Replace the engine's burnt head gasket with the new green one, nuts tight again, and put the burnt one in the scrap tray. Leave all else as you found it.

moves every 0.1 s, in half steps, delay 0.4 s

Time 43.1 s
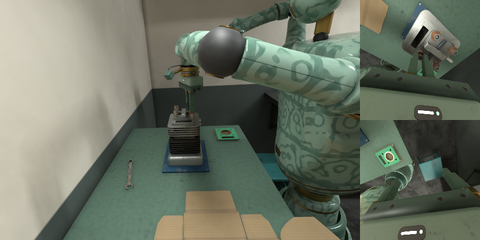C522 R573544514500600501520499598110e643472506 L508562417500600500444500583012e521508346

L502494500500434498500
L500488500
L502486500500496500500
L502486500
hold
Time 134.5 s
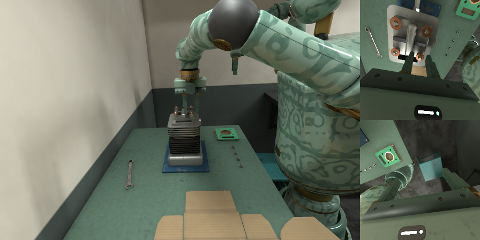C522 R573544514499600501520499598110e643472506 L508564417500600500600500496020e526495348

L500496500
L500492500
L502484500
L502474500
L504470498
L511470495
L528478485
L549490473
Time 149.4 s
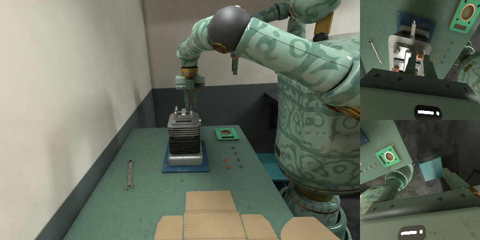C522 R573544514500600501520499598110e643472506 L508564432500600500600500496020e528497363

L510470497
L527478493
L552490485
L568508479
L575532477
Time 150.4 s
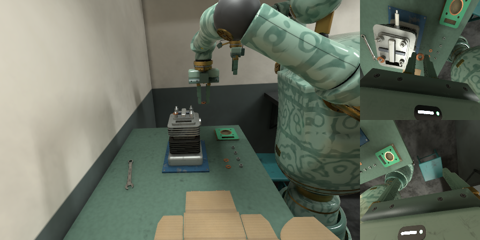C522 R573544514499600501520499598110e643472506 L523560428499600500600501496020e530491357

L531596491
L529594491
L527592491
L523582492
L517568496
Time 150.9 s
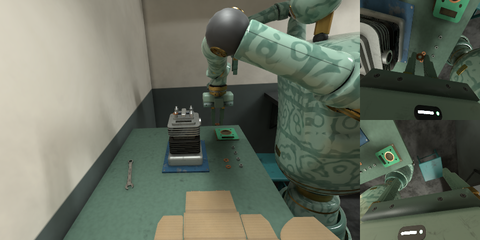C522 R573544514499600501520499598110e643472506 L536587425500600500600500496020e525503361

L508554497
L504542498
L500530500
L500522500
L500512500
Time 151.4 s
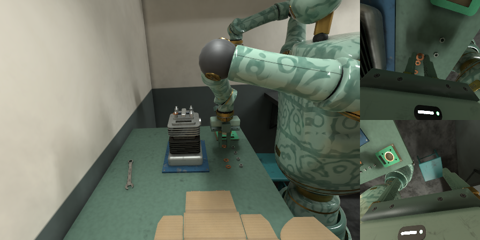C522 R573544514499600501520499598110e643472506 L542610423500600500600500496020e523515366

hold
hold
hold
L500502500500500500511
hold
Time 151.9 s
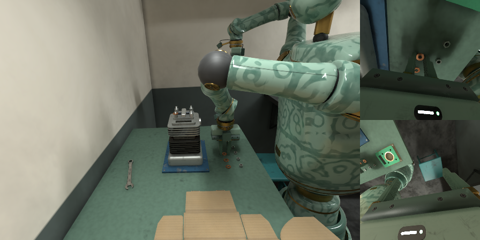C522 R573544514499600501520499598110e643472506 L542616423500600500600500496020e523519368

hold
hold
hold
hold
L500500500
L500494500
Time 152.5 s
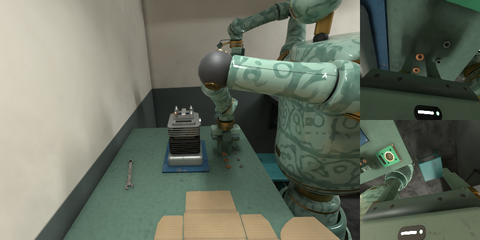C522 R573544514499600501520499598110e643472506 L542616423500600500600500496031e523519368

L500480500
L500466498
L498452498
L492440499
L484426498
L476414498
L472406497
L472404497
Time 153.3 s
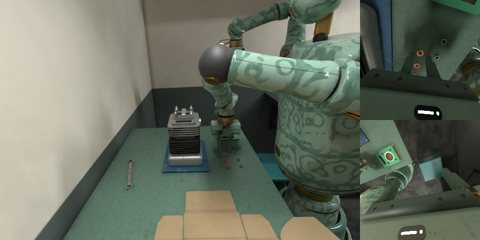C522 R573544514499600501520499598110e643472506 L541607423500600500600500496031e523512364

L472404497
L470404497
L464408496
L456414496
L442426494
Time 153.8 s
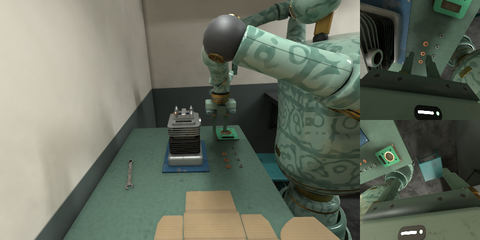C522 R573544514500600501520499598110e643472506 L534583422500600500600500496031e526497355

L428444493
L416464492
L408480491
L406492491
L412500491
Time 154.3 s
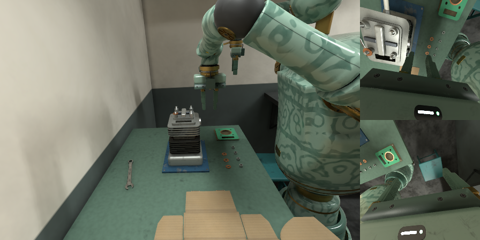C522 R573544514499600501520499598110e643472506 L521559421500600500600500496031e530489350

L430508493
L456520496
L478530498
L492536499
L500530500
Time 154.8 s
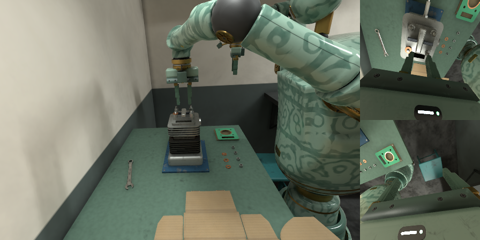C522 R573544514499600501520499598110e643472506 L499555418501600500600499496031e528492352

L502520500
L502510500
hold
hold
hold
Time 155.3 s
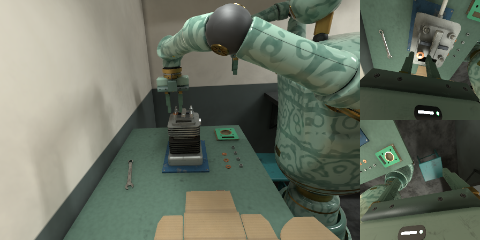C522 R573544514499600501520499598110e643472506 L493563417500600500600500496031e526498354

L500500500
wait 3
L500498498500500500469
hold
hold
L502500500
hold
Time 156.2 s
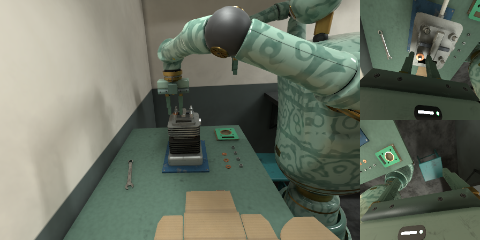C522 R573544514500600501520499598110e643472506 L493564417500600500600500496031e525498354

hold
L500496500
L500492500
L502482500
L502474500
L506470501
L514470503
L533476509e512478501
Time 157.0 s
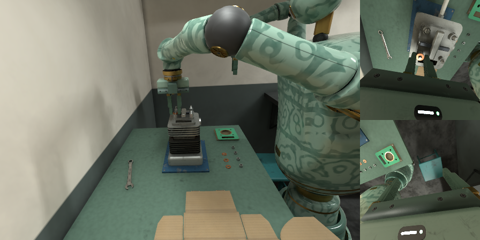C522 R573544514500600501520499598110e643472506 L493563417500600500600500496020e526498354

L560486518e516472502
L582496524e512480503
L596500530e511484507
L596510530e511488513
L590526527
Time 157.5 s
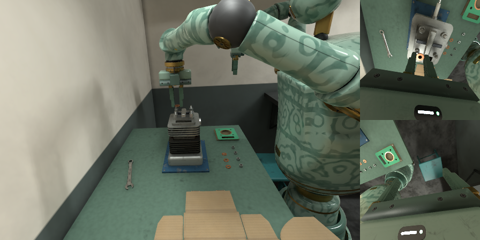C522 R573544514500600501520499598110e643472506 L498556419500600500600500496020e529492354

L578546524500500498500
L564566521
L553584515
L545592513
L537594512
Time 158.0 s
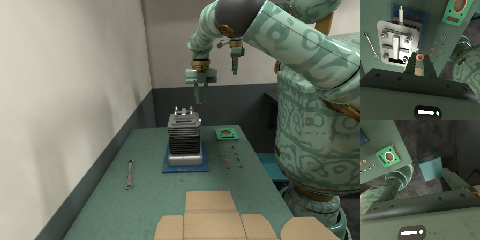C522 R573544514500600501520499598110e643472506 L523560427499600500600501496020e531490358

L533598509
L531600509
L531596509
L525586507
L518574506
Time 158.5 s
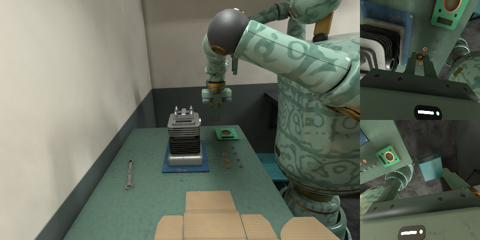C522 R573544514499600501520499598110e643472506 L535585432500600500600500496020e527503367

L510560503
L504546500
L502532500
L502522498
L500512498
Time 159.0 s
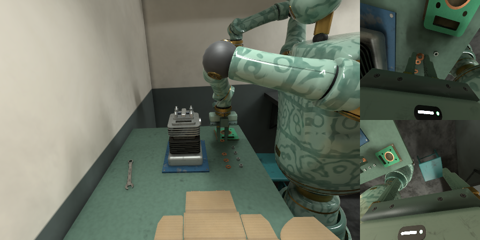C522 R573544514499600501520499598110e643472506 L542608434500600500600500496020e526515375

hold
hold
hold
L500502500500500500511
hold
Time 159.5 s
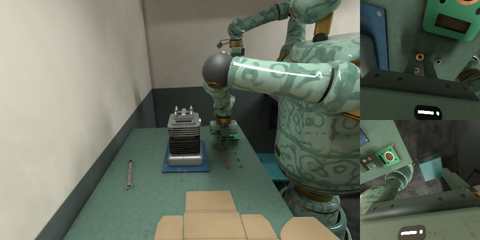C522 R573544514499600501520499598110e643472506 L542616434500600500600500496020e526520377

hold
hold
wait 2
L496500500
L496492500
L496478500
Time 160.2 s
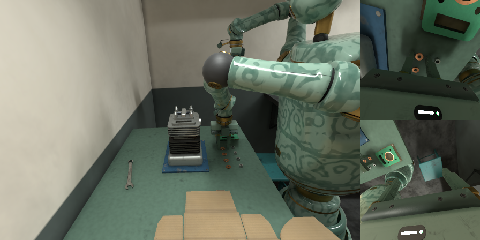C522 R573544514499600501520499598110e643472506 L543616434500600500600500496030e526520377

L500462500
L502446498500500500509
L498432498
L496418500500500500522
L496404500
L494396497498500500507
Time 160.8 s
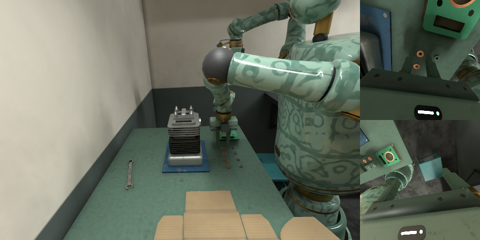C522 R573544514499600501520499598110e643472506 L542610434500600500600500496031e526517376

L494394497
L488398497500500498505
L480402496
L465408492500500500510
L447420489
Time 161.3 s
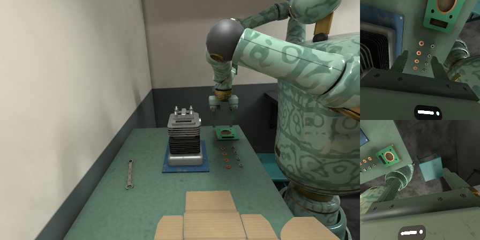C522 R573544514500600501520499598110e643472506 L541582434499600500600501496060e529499368

L429440485498500500512
L413464481
L403482480500500500509
L400494478
L408502479
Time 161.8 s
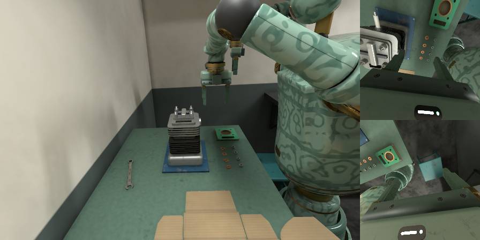C522 R573544514499600501520499598110e643472506 L529559431500600500600500496087e532489360

L425512484
L451522489
L478532496
L494540497
L500540500
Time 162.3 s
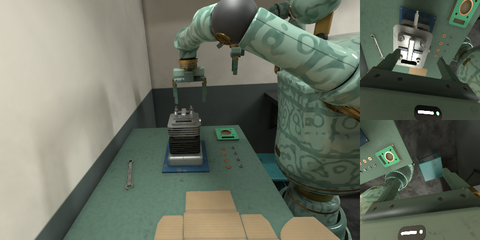C522 R573544514499600501520499598110e643472506 L504557425501600500600499496096e528494358

L500534500
L502522500
L502512500
hold
hold
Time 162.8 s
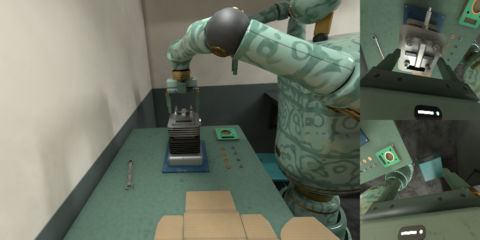C522 R573544514499600501520499598110e643472506 L500567424500600500600500496096e526498358

hold
L500500498500500500460
L500500498500500500460
L502498500500500500460
L502498500500500500490
L502498500500500500490
L500498500500500500490
